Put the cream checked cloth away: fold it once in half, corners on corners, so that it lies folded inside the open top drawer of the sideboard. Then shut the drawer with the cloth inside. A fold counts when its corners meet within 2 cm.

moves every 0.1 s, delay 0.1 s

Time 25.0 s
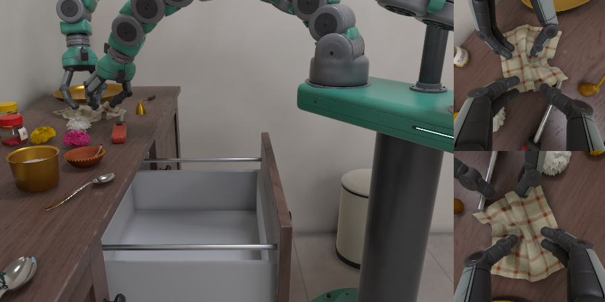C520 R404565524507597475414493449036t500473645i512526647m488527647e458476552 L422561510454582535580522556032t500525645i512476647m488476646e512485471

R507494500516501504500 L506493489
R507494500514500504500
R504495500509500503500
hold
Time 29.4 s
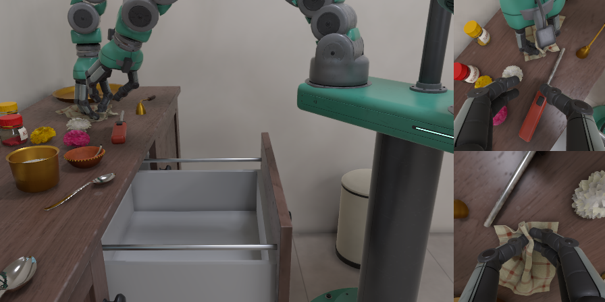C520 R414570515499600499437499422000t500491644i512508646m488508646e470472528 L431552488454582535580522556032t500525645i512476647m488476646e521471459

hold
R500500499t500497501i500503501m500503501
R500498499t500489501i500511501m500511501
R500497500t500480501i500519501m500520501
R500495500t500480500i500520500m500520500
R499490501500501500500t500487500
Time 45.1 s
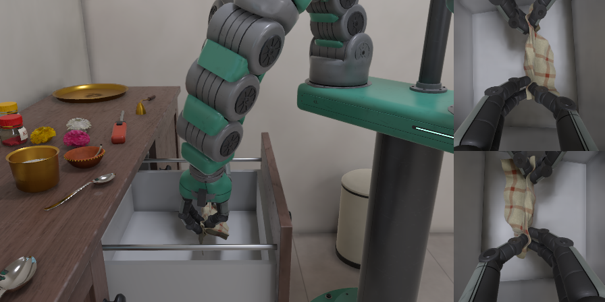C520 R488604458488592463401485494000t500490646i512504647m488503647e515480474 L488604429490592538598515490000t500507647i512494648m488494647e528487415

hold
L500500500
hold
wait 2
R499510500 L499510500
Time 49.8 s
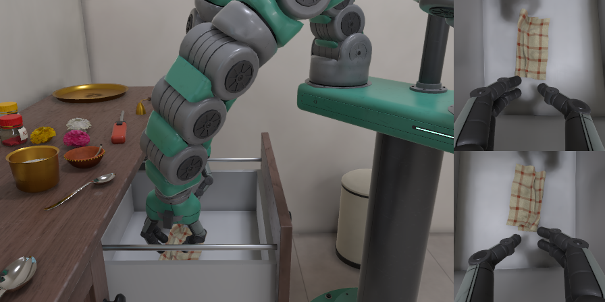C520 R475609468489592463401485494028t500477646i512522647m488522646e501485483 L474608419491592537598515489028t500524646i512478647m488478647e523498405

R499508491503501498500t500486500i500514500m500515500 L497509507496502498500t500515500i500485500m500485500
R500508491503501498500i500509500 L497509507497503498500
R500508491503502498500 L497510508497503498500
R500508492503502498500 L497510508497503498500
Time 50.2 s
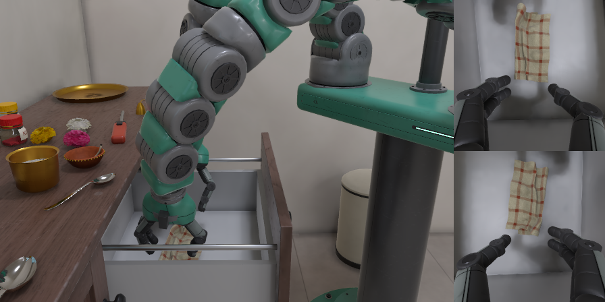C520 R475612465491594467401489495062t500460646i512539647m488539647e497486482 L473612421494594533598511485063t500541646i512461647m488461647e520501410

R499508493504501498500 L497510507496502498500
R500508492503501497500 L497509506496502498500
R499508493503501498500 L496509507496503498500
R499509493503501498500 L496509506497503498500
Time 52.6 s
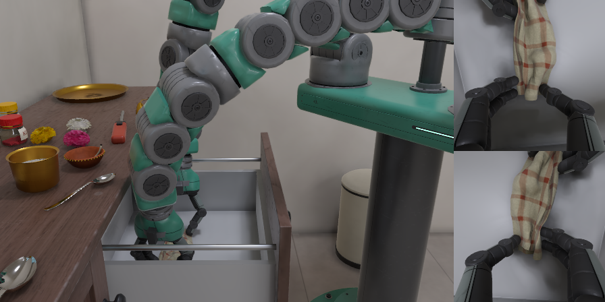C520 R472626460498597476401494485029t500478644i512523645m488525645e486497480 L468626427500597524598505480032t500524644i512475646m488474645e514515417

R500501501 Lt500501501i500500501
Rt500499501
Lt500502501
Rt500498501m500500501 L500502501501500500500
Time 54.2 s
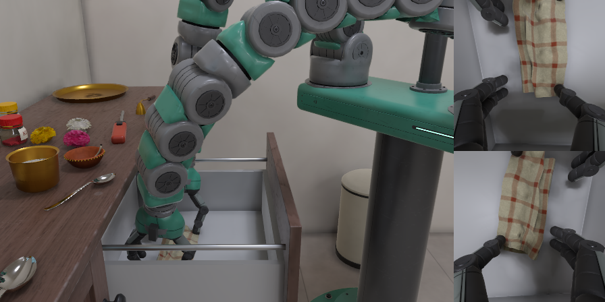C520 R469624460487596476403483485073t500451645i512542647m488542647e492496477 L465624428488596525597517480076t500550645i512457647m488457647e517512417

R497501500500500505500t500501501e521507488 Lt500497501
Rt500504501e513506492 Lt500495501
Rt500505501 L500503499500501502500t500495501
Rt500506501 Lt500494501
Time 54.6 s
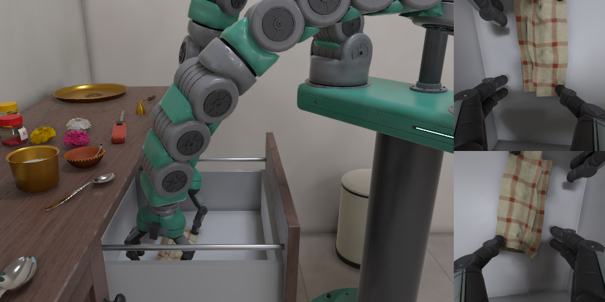C520 R468624460482596476404478485074t500450645i512542647m488542647e497496473 L465624428484596524596521480076t500551645i512457647m488457647e518510418

Rt500506500 Lt500494501
Rt500505500 Lt500495500
Rt500504500 Lt500496500
Rt500504500 L500503501
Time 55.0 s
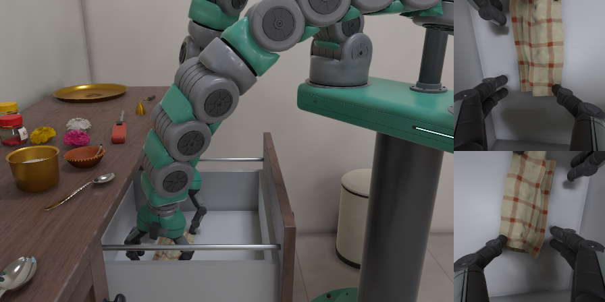C520 R468624460482596477404478485069t500456646i512542647m488542647e498496473 L465624428484596524596521480071t500545646i512457647m488457647e518510418

Lt500498500
L500503501
hold
R498502500t500501500 L499502501
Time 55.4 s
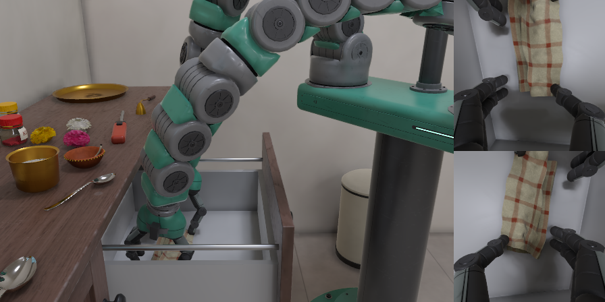C520 R468624460482595476404478485066t500458645i512542647m488542647e498497473 L464624428484596524595521479069t500543646i512457647m488457647e518510418

R495501501 L498502502
R493501502t500500501 L498502502t500501500
R493501503 L498501503t500501500
R495496502 L499497502
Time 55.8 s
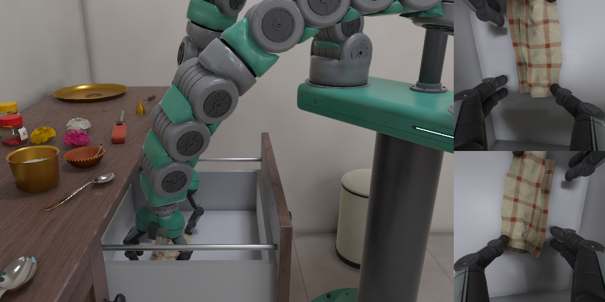C520 R466624460482595476404478485067t500458646i512542647m488542647e497497474 L464624428484596524595522479069t500543646i512457647m488457647e518511418

R498489501 L500490501
R501483501 L502483498t500501500
R504480504t500501499i500499500m500499500 L504479496t500499500i500501500m500501500
R510477510t500505499i500495500m500495500 L509477490t500495500i500507500m500507500
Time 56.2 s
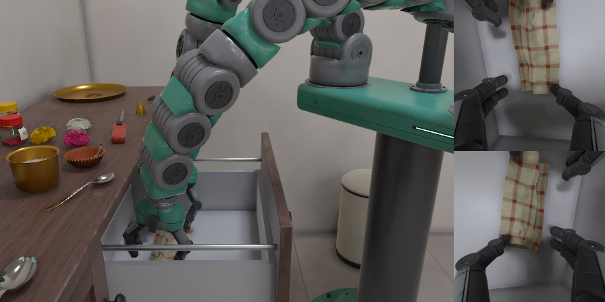C520 R466619461481595476404477485066t500458646i512542647m488542647e496493475 L464619429483595524595522480070t500544646i512457647m488457647e518507419

R517476515 L516476485i500505500m500510500
R520477516t500505500i500495500m500495500 L519477483t500495500i500505500m500505500
R518480515t500504500i500495500m500495500 L518479484t500495500i500505500m500505500
R512487511i500498500m500498500e508486506 L511487490t500495500i500505500
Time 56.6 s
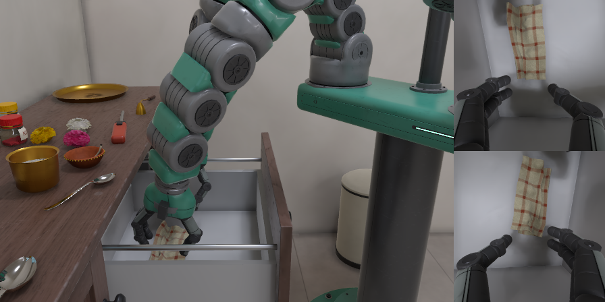C520 R472609467481595476404477485056t500463645i512537647m488537647e505484476 L470610423482595524595523480058t500538646i512463647m488464647e522497417

Rt500501500 L504494495i500503499m500504499
Rt500502500i500498500m500498500 Lt500499500i500501500m500501500
Rt500505499i500496499m500496499 L500500500t500499500i500501500
Rt500501500i500499500m500499500
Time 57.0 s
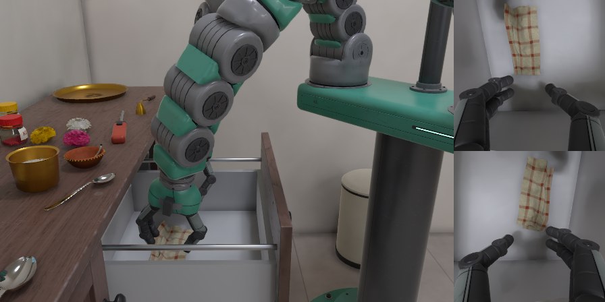C520 R475607469481595476404477485051t500466645i512534647m488534647e507481477 L472607421483595524595522480051t500535646i512466646m488467646e524493416

R500501499501505499500i500499500m500499500
R500504498501512497500t500505500i500495500m500495500
R500506497501516496500t500511500i500489500m500489500
R500507497501518495500t500501500i500499500m500499500
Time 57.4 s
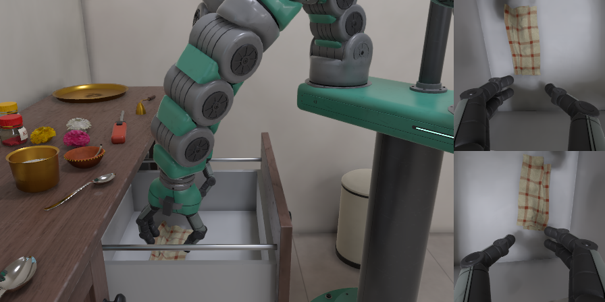C520 R475608468481596479402480495043t500470645i512530646m488530647e505481477 L472607421483595524595522480050t500534646i512467647m488467647e524493416

R500507497502518495500t500504499i500496499m500496499
R501507497502518495500t500503500i500497500m500497500
R501507498502518496500m500495500
R501506497502518496500t500503501i500496501
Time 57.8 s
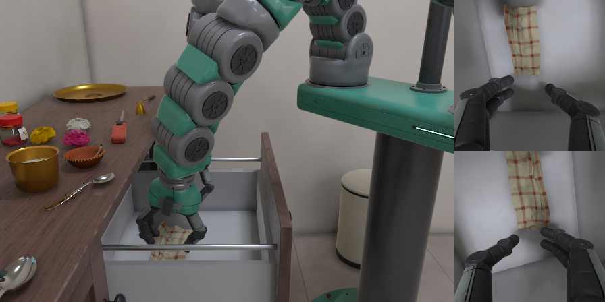C520 R475611467484598485403487520032t500476645i512525646m488525646e498481480 L472607421483595524595522480050t500534646i512467647m488467647e524493416

R500506497502518496500t500501500i500499500m500499500
R500506496502518496500t500504499i500497499m500497499
R499506496501518496500t500501500i500498500m500498500
R500507497502518495500t500503500i500498500
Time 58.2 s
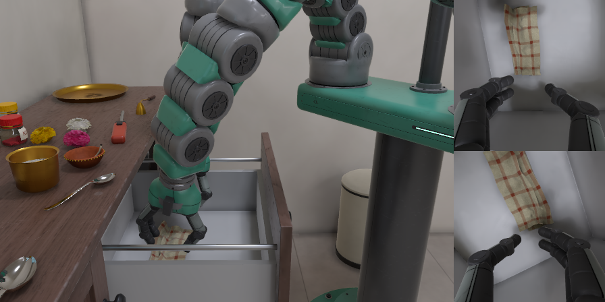C520 R475614466487599491411492544026t500479645i512522646m488522646e493483481 L472607421483595524595522480050t500534646i512467647m488467647e524493416

R501507498502518495500t500505498i500496499m500497499
R501507498502518496500t500499500i500499500m500499500
R499506497501518496500e495507496
R499506496501518496500m500501501e494508497
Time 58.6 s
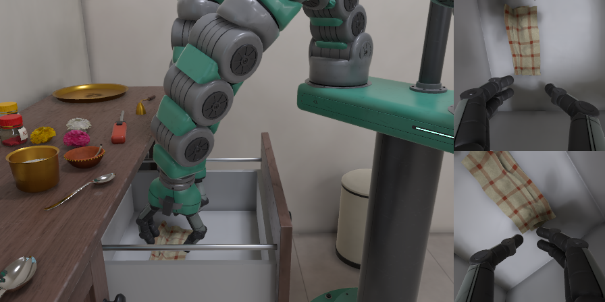C520 R475617465492600497424496565022t500481644i512520646m488520646e489486482 L472607421483595524595522480050t500534646i512467647m488467647e524493416

R500506497502518496500e493509500
R500507498502517496500i500501500
R499508498501515496500
R499508499501511497500
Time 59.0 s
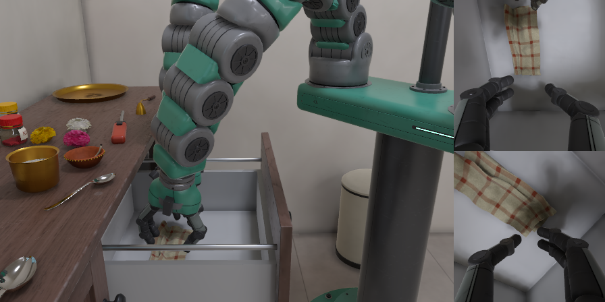C520 R475619464498600500443499582025t500479645i512520646m488521647e487489482 L472607421483595524595522480050t500534646i512467647m488467647e524493416

R500510499501507499500
R501513499
R501513500
R500512500i500499500m500499500
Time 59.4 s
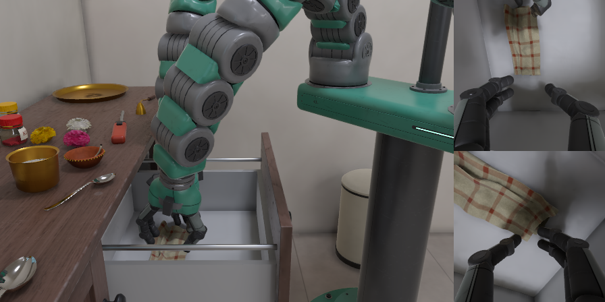C520 R475624464500600501450499586025t500478645i512521646m488521647e485494481 L472607421483595524595522480050t500534646i512467647m488467647e524493416

R499508500500501500500t500504500i500496500m500495500
R498504500500504500500
R498502500500506500500i500496500m500495500
R497501501500508500500t500503501i500496501e498502504
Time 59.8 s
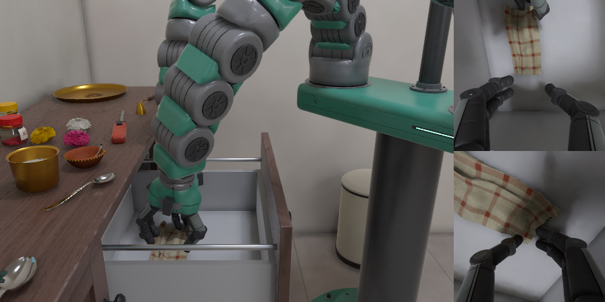C520 R475626464500600501453499588018t500482645i512518646m488517647e484497481 L472607421483595524595522480050t500534646i512467647m488467647e524493416

R497501501500509500500t500501500i500499500m500498499e498502505
R497502501500508501500t500505499i500496499m500495499e499502502
R498502500500505501500t500508497i500494498m500493498
R499501500
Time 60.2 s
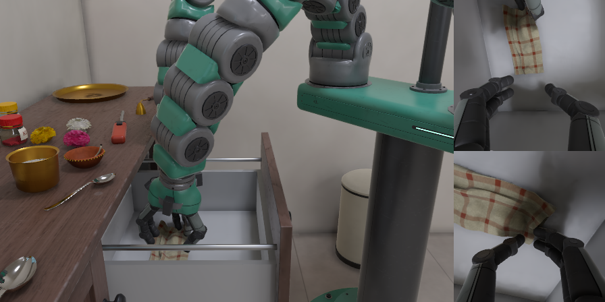C520 R474626464500600501463499593010t500485644i512514646m488513646e484497482 L472607421483595524595522480050t500534646i512467647m488467647e524493416

R499501500500501500500m500496499
Rt500501500
Rt500499502i500501501m500500501
Rt500498502m500501501
R500498499t500497501i500503501m500503501
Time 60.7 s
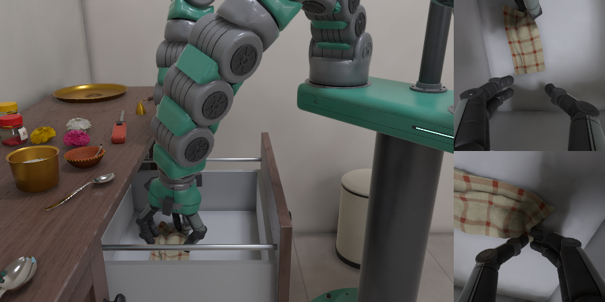C520 R474627464500600501464499593001t500491643i512510645m488508645e484497482 L472607421483595524595522480050t500534646i512467647m488467647e524493416

R500496500t500492502i500506502m500507501
R500492500t500489502i500510501m500511501
R500488500t500491501i500509501m500510501
R500486501500498500500
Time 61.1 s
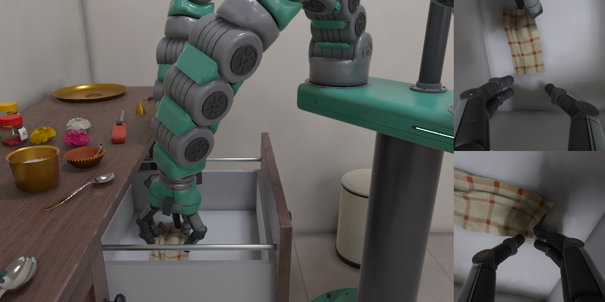C520 R474624464500600501464499593018t500482645i512517646m488516646e484496483 L472607421483595524595522480050t500534646i512467647m488467647e524493416

R500486502499495500500
R501488503498490500500t500499500
R501490504497486501500
R501490505496484501500
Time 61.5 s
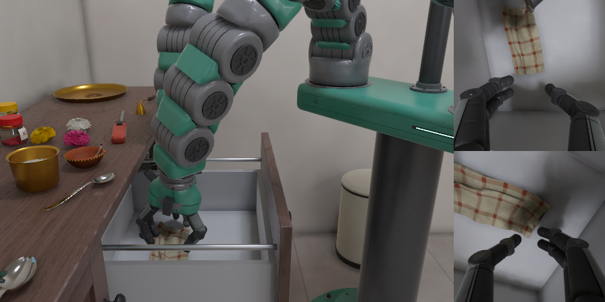C520 R474619465499600499455501589025t500478645i512521647m488521647e484491486 L472607421483595524595522480050t500534646i512467647m488467647e524493416

R500489505496484501500
R499489504495484501500
R499490505495484501500
R500491505496484501500
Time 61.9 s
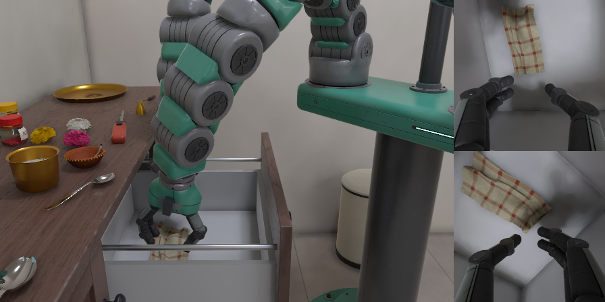C520 R474614466498600492436505576025t500478645i512521647m488521647e484487494 L472607421483595524595522480050t500534646i512467647m488467647e524493416

R501491506496484500500
R501493504497488500500
Re499497506
hold
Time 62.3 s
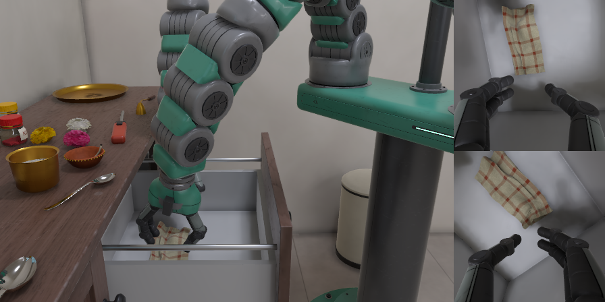C520 R474611468499599487422507562025t500478645i512521647m488521647e482485503 L472607421483595524595522480050t500534646i512467647m488467647e524493416

hold
R498501498500497501500t500499500i500501500m500501500 L499503502500499499500t500501500i500499500m500499500
R496503496499493502500t500493500i500507500m500507500 L497507505500499497500t500507500i500493500m500494500
R495505495499492502500t500488500i500512500m500512500 L497509508500499496500t500512500i500488500m500488500
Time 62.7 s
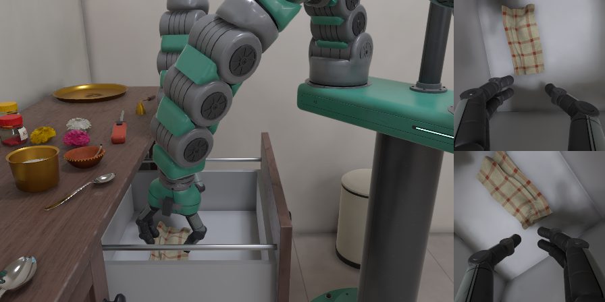C520 R474612468498599487420507560027t500478645i512522647m488521647e482485502 L472608421484596524596521480051t500535646i512467647m488466647e524494416

R495505495499492502500t500484500i500516500m500516500 L497509508500500496500t500512500i500488500m500488500
R496505495499492503500t500482500i500518500m500518500 L498510508501500496500
R496505495499492503500t500484500i500516500m500516500 L497511508501499496500
R496505496500492502500 L496509508500499496500
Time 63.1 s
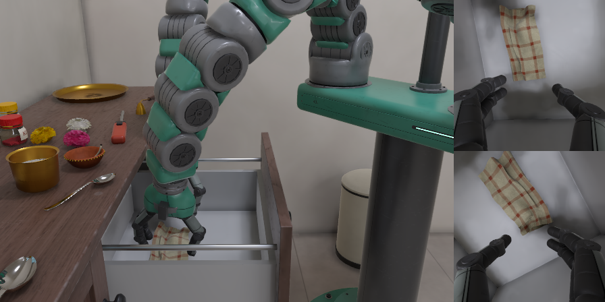C520 R471613466496599485414504550064t500459646i512540647m488540647e482487501 L471612425490596525597515481075t500547646i512454647m488454647e521498417

R496505495499492502500 L495508507500499497500
R495505495499492503500 L497509506500499497500
R495505495499492503500 L499510506500499496500
R495505495499491503500 L498510507500500496500
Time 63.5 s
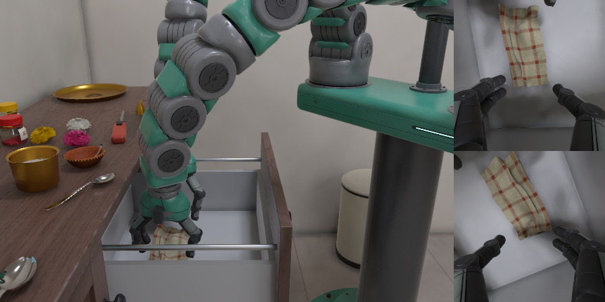C520 R469615464495599484408502540078t500452645i512547647m488547647e481489501 L469616427494597524598511482077t500548646i512454647m488454647e519503418

R495505496499491503500 L496510506500500496500
R495505496499491503500 L496511504
R495506496499491503500 L498512502
R496508496499490503500 L499513502
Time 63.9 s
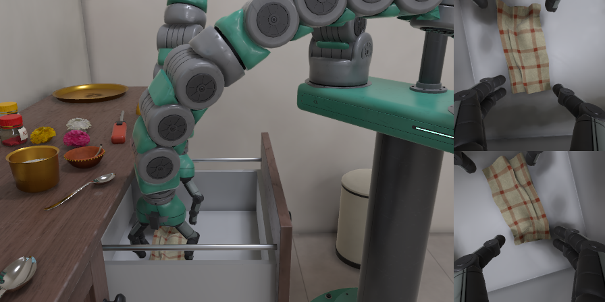C520 R468618462494598482404499528078t500451645i512547647m488547647e481492500 L468620429498597524598506483077t500548646i512454647m488454647e516509418

R496509497499489503500 L499512501
R497511499498488504500 L499512500
R498512500498487504500 L498510500
R499513501499488504500 L498506500
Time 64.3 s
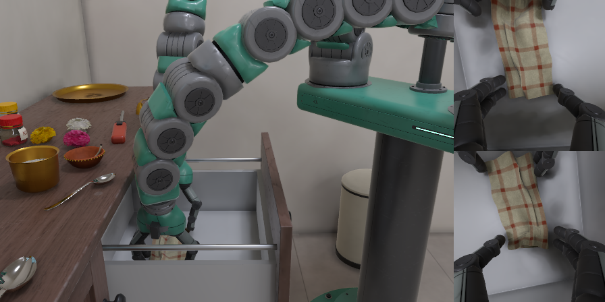C520 R466622461492597479401494512078t500451645i512547647m488547647e480495499 L468625430499597524598506482077t500548646i512454647m488454647e515514418

R498511500499489503500t500504500i500498500m500498500
R499508501t500509500i500492500m500493500 Lt500499500
R500502500t500512500i500488500m500489500e499501498
R501501500500500500500t500501500i500499500m500499500 L500501500
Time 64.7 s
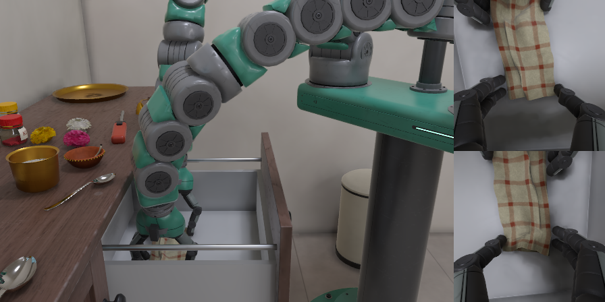C520 R466625461492597477400491499070t500455645i512543647m488543647e479499499 L468626430499597524598505483078t500548645i512454647m488454647e515515418

R502501500t500505500i500497500m500497500 Lt500498500
R502501499t500508499i500494499m500493499
R503501499t500509499i500491499m500491499
R502501499499499499500t500509499i500492499m500492499
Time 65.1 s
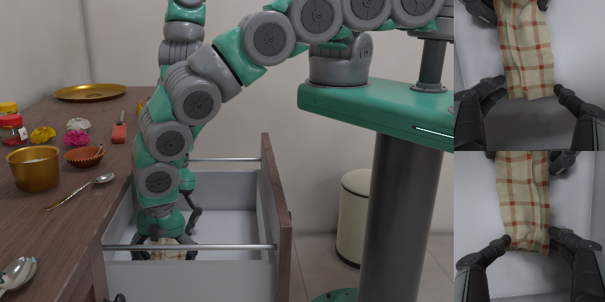C520 R467626461492597477400492499055t500464645i512536646m488536647e479498497 L468626430499597524598505483077t500548645i512454647m488454647e515515418

R503501500t500507499i500493499m500494499
R504501500t500504500i500495500
R503501500501500499500m500497500
Lt500498501
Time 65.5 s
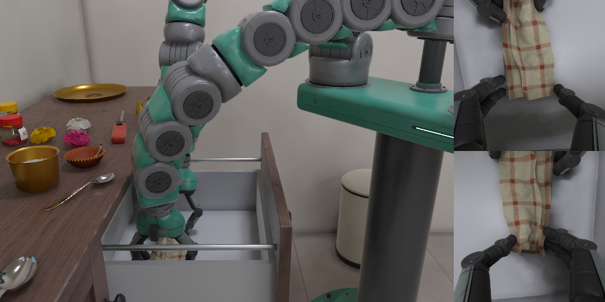C520 R468626461493597476400492498040t500472644i512529646m488530646e479499499 L468626430499597524598505482077t500548645i512454647m488454647e515515418

hold
R500500501
Rt500499501 Lt500498500
hold
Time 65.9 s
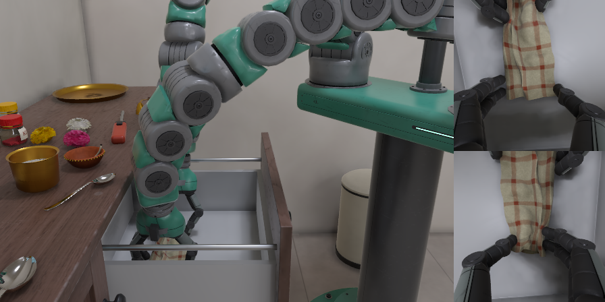C520 R469626461494597477400493499039t500472644i512528646m488528646e479500500 L468626430499597524598505483077t500548646i512454647m488454647e515515418

Ri500501501m500500501
R497500500500500502500t500496501i500503501m500503501 Lt500498500
R494500500t500491501i500508501m500508501
R494498499499500503500t500489500i500510500m500510500e502493479
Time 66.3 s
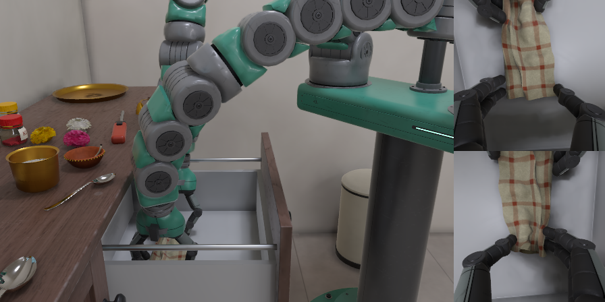C520 R468626461492597477400492499042t500470645i512530647m488530647e479499498 L468626430499597524598505483077t500548646i512454647m488454647e515515418

R495498498499500503500t500489500i500509500m500508500 Lt500498500
R498500501500500503500
R500501502500500503500t500497500
R498500502500500504500
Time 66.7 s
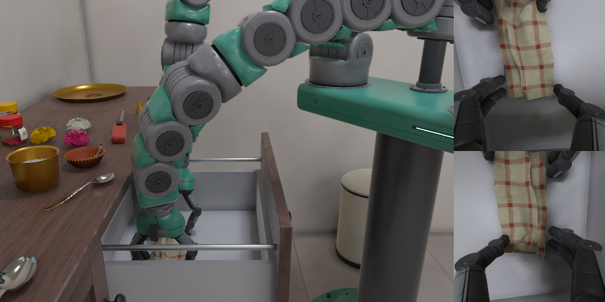C520 R466625461489597477401488499062t500460645i512539647m488539647e481496489 L468626430499597524598505483077t500547645i512454647m488454647e515515418

R497499500500500505500m500501500 Lt500498500
R495499500500500506500
R496495499 L500497500
R497491500 L500491500
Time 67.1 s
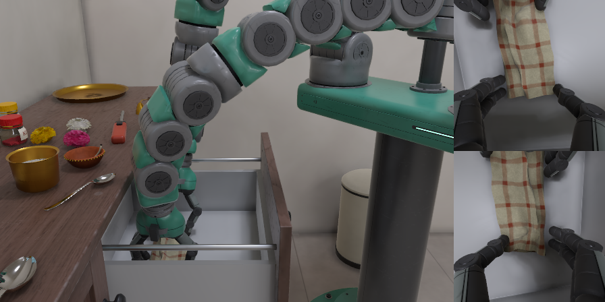C520 R465624462483596477402482499064t500458645i512540647m488539647e488495480 L468626430499597524598505482076t500547645i512454647m488454647e515515418

R498486499t500501500 L500486499t500500501
R500484500t500502500i500498500m500498500 L500483498t500498500i500502500m500501500
R503483503t500507500i500493500m500493500 L503482494t500493500i500507500m500507500
R507482507t500512500i500489500m500489500 L507482489t500490500i500512500m500512500
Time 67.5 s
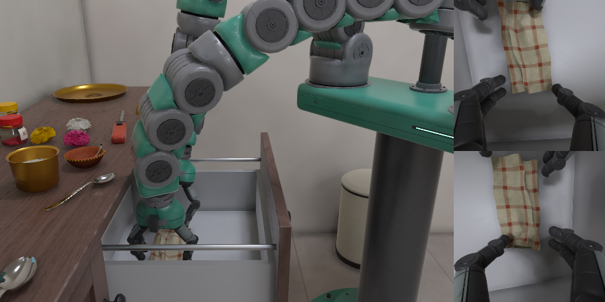C520 R465619462482596477402481499062t500460645i512539647m488539647e490491480 L468620429498597524598506482073t500545646i512455647m488454647e515510418

R511480511t500504500i500497500m500497500 L510481484t500490500i500512500m500512500
R515479514i500499500m500499500 L511480481t500495500i500505500m500505500
R515481513t500504500i500496500m500496500 L510480482t500499500
R512484511t500504499i500496499m500496499 L508484485t500496499i500503499m500503499
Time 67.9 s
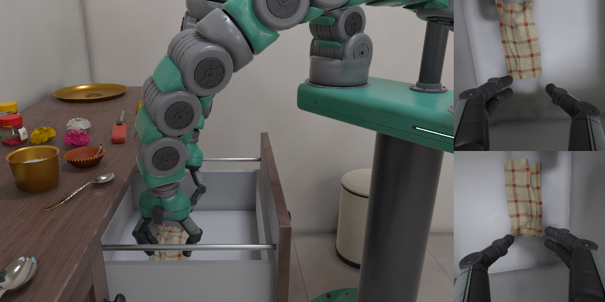C520 R470611466482596477402481499049t500466645i512533647m488533647e495483482 L472612422498597524598506483053t500535646i512465647m488465647e518502415

R508491507t500501500i500498500m500499500 L505491491t500499500i500501500m500501500
R503497503t500501500i500499500m500499500 L502496496t500498500i500501500m500502500
Rt500504500i500497500m500497500 Lt500495499i500504500m500504500
Rt500500501i500499500m500499500 L500500500t500499500i500501500m500501500
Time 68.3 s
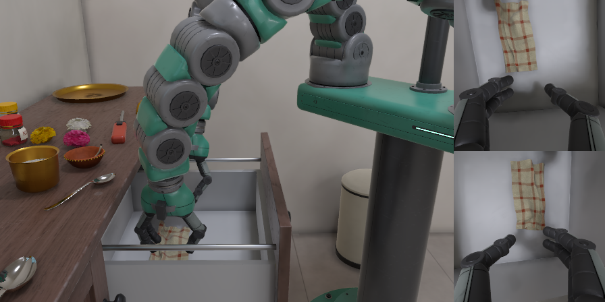C520 R473607469482596477402481499043t500469645i512529647m488529647e499479483 L473608419498597524598506482049t500533645i512467646m488467647e520498413

Rt500503499i500497499m500497499 Lt500503500i500499500m500498500
Rt500499500i500499500m500499500 L498504504499499500500t500510500i500492500m500492500
Rt500501500i500501500m500501500 L495508509t500512500i500489500m500489500
Rt500499500i500501500m500501500 L494512513498499500500
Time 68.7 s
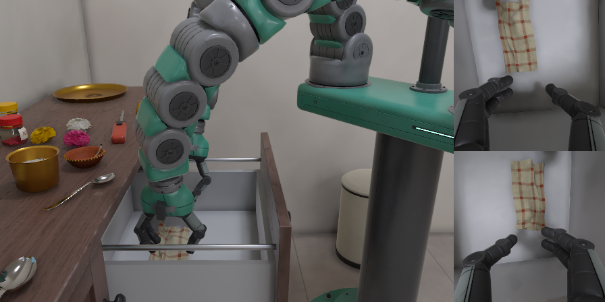C520 R473607469482596477402481499038t500471645i512527646m488527646e498479484 L473610420498597523598506483056t500537645i512464646m488464647e520498414

L494513514497499500500
L493513515497499500500
L493513515498499501500
L493513513498498501500
